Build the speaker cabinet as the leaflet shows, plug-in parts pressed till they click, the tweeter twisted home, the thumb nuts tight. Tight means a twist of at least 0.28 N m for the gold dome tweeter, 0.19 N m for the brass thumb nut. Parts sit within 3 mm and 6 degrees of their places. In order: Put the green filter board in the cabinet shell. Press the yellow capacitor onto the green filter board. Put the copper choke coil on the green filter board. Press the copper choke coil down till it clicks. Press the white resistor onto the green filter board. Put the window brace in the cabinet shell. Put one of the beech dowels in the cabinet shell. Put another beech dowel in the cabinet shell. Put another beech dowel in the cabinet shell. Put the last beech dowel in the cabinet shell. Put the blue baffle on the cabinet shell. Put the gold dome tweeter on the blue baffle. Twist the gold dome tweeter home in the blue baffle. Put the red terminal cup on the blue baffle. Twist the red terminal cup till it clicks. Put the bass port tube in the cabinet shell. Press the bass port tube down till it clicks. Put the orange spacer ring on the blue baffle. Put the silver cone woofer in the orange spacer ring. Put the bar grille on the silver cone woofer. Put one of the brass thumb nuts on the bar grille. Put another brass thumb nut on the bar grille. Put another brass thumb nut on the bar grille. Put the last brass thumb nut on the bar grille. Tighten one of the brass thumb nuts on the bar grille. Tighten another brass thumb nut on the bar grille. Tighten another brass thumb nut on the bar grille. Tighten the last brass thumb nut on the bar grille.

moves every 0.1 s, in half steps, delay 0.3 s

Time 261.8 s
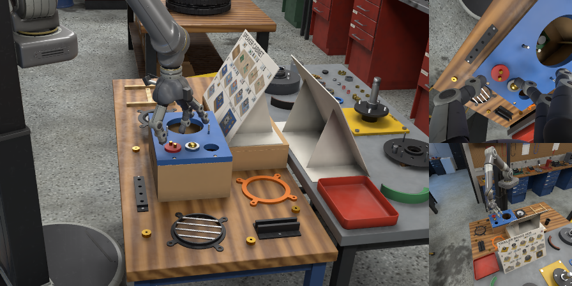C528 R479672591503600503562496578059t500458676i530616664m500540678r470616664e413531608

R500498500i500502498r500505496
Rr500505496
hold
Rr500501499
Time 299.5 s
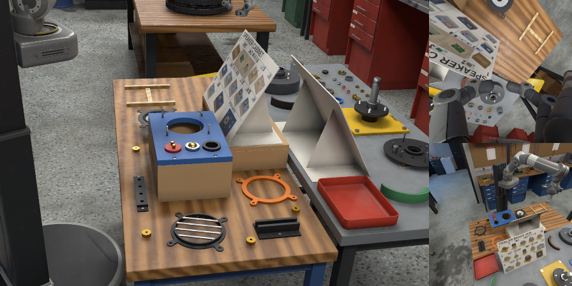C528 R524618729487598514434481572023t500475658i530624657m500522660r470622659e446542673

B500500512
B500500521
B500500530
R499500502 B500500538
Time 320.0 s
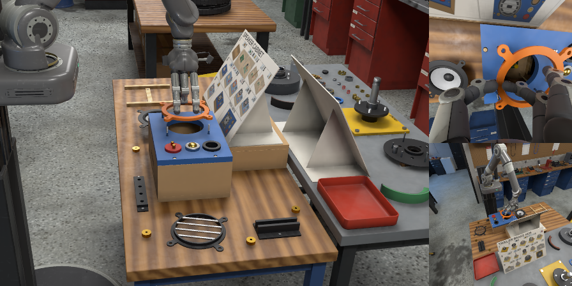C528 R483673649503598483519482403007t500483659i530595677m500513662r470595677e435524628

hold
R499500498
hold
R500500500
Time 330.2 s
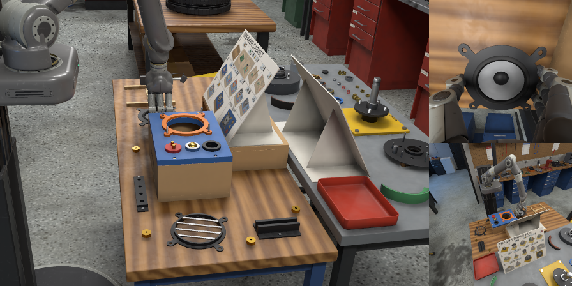C528 R460705689500600499519499402145t500417677i530578679m500585677r470579679e437547653

hold
hold
hold
hold
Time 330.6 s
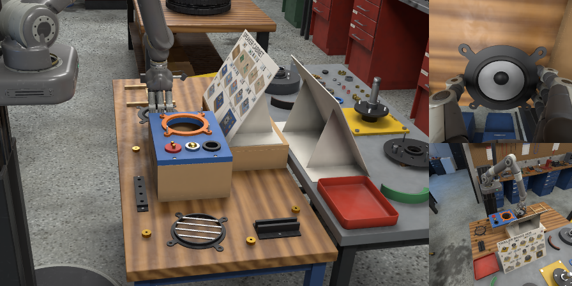C528 R460703689500600499519499402145t500417677i530578679m500585677r470579679e436545652

R503480497
R508462493
R515440487e498460467
R518428482e498452459
R523422478e493450456
R524424476e492454454
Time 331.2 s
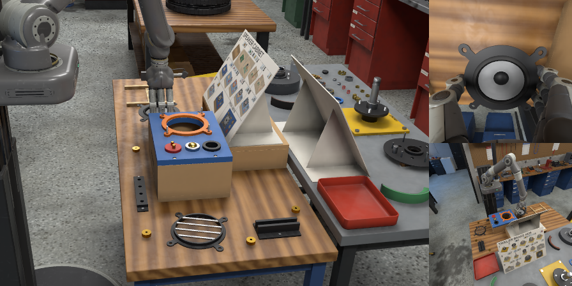C528 R461700688500600499520499402144t500417677i530578679m500585677r470579679e436543650

R529428472e496458451
R534434467e498464452
R539440457e500468452
R539446450e500472452
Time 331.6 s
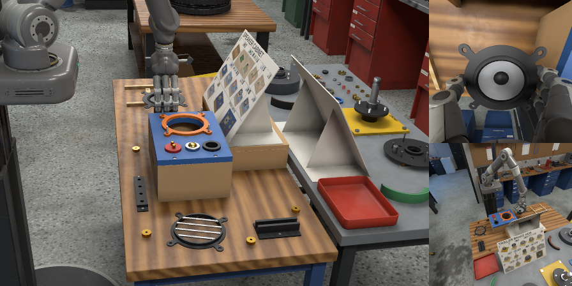C528 R465685684500600499519499402144t500417677i530578679m500585677r470579679e435532641

R539454444500502500500e503476453
R538462440
R535470437
R532476432i500479503m500469506
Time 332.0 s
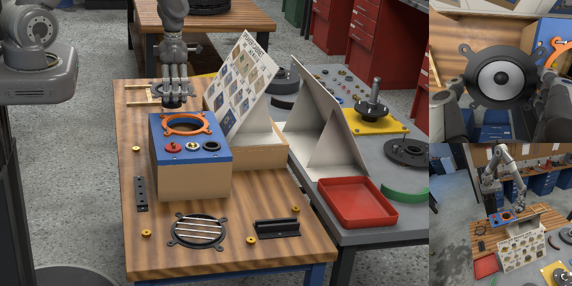C528 R474672675500600499520499402144t500417677i530578679m500585677r470579679e434524630

R528482427
R524486426
R517492424500502500500
R512496423
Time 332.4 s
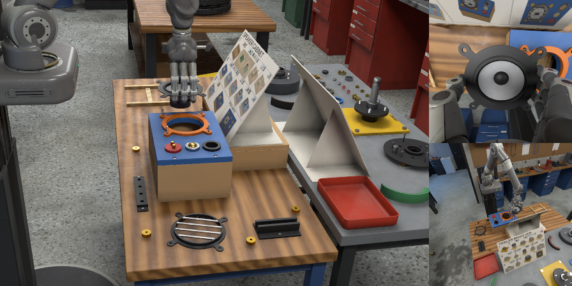C528 R481667663500600499519499402145t500417677i530578679m500585677r470579679e435520620

R508506424
R504510432
R503508453
R500502473
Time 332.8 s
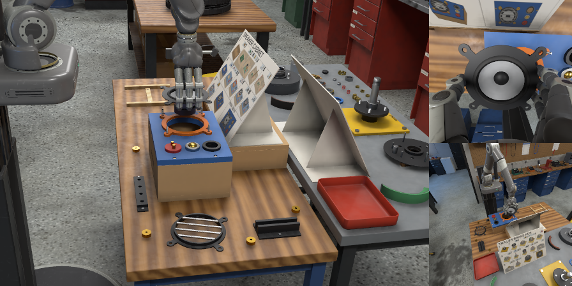C528 R486665646500600500518500402145t500417677i530578679m500585677r470579678e436517612

R498498488
R498498494
R499496498
hold
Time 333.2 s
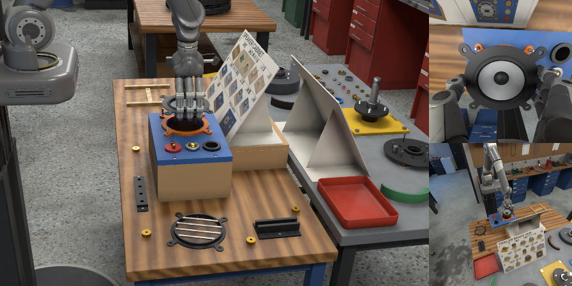C528 R487668633500600500518500402144t500417677i530578679m500585677r470579678e437517607

R500494500
hold
hold
R499508498
R498522499
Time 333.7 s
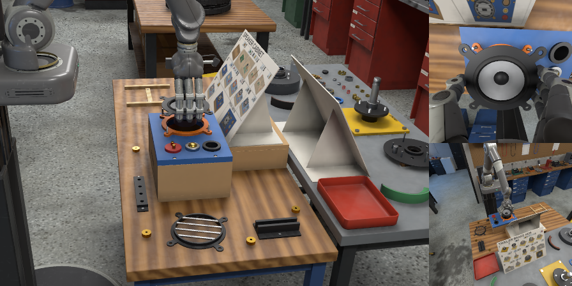C528 R487668632500600500518500402145t500417677i530578679m500585677r470579678e438517607

R498532501i500479503m500467506r500475504e528520502
R500534500e528522504
R499528498
R498518499
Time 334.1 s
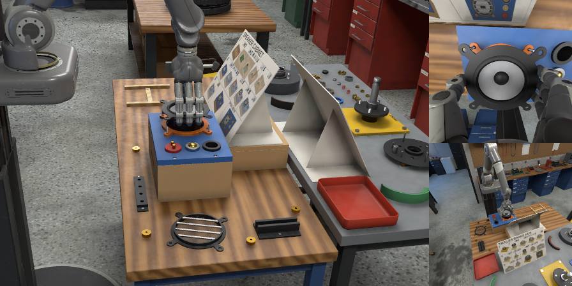C528 R487672632500600499518499402145t500417677i530578679m500585677r470579678e440519608

R498506501
R500500500
hold
R499496498
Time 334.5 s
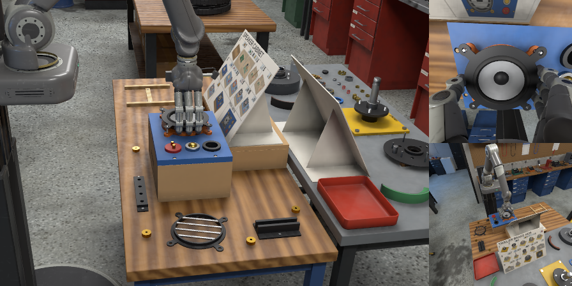C528 R487679632500600499518500402145t500417677i530578679m500585677r470579678e445523609

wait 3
R498500501
R498504501
R500502500
hold
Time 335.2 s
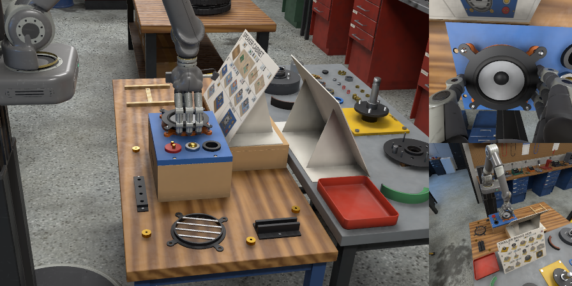C528 R487680632500600500518500402145t500417677i530578679m500585677r470579678e445523610

hold
hold
R500500500t500525504i500490502m500483504r500487503
Rt500499500i500500501m500500501r500500501
Rt500499500i500501500m500501500r500501500
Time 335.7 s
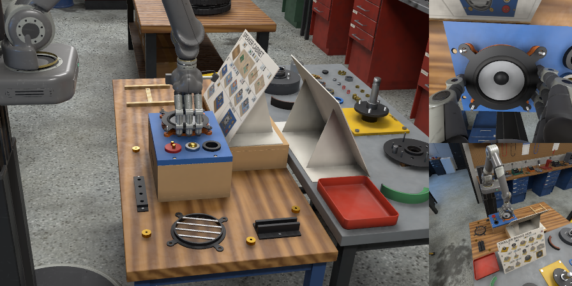C528 R487681632500600499518499402145t500417677i530578679m500585677r470579678e446524610

Rt500499500i500502500m500502500r500501500
hold
hold
Rm500499500
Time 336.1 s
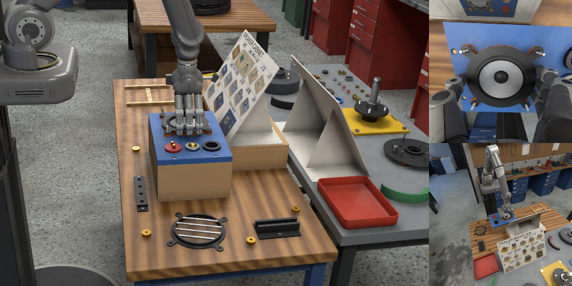C528 R487681632500600500518500402148t500415676i530580679m500586678r470581679e446524610

Rm500497500
Rt500501501
Rt500492500i500508500m500505500r500506501
Rt500491500m500506501r500508501
Ri500507499r500507500
Rt500499499m500500501r500503499
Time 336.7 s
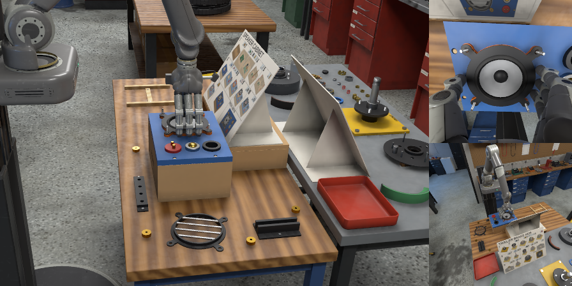C528 R487681632500600500518500402149t500414676i530581679m500586677r470582678e446524610

R500488500t500502500
R500470500i500501500m500498500
R498464499i500501500
R498468499
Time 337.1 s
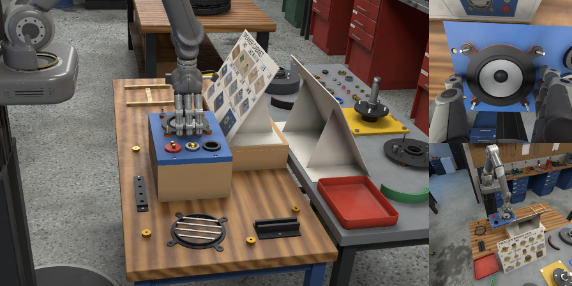C528 R487681632500600499518499402152t500407676i530589678m500592678r470590679e446524610

R500478500
R502488499
R500494500
hold
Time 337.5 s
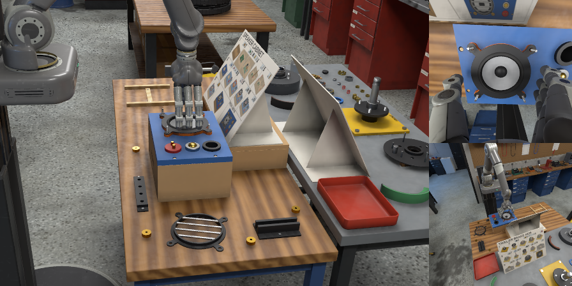C528 R487674632500600500518500402152t500408676i530591678m500590678r470591678e442520608

hold
hold
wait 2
Ri500502499r500502499
Ri500511495r500511495
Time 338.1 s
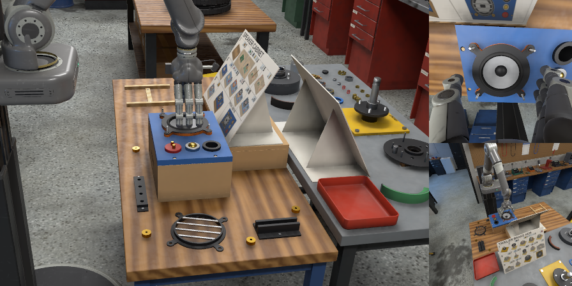C528 R487672632500600499518500402152t500408676i530591678m500590678r470591678e441519608

Ri500521489r500520490
Ri500522488r500520489
Ri500516490r500519488
Ri500513490r500515489
Ri500509493r500512490
Ri500509493
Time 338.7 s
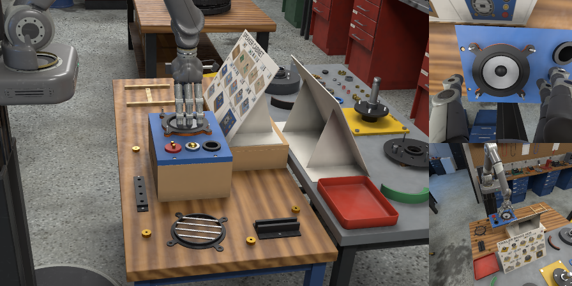C528 R487672632500600499518499402152t500408676i530609669m500590678r470608670e441519608

hold
R502500491502500499500t500509500m500491500
R504500478t500512500m500488500
R507500454500504500500t500512500m500488500
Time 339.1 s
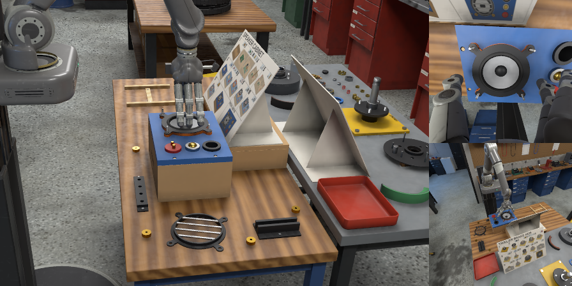C528 R487672632500600499518499402152t500407676i530622659m500590678r470621660e441519608

R513500427500508500500t500509500m500489500
R517500403500508500500t500508500m500489500
R516500388500510500500t500507500m500489500
R517500384498510501500t500507500m500489500
